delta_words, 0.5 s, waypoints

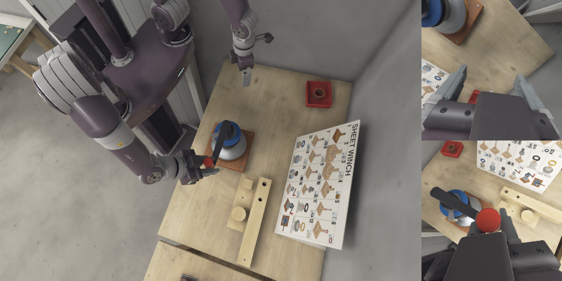R -76 747 213, 67 71 22, 33 -1 -95, 31. L 40 752 572, -1 100 1, -17 -1 99, 92. Base. Camera 1033, -10 92 37, 99 11 0

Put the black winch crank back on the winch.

R down 6 tipaway 0 close 10 L right 0 B500500500
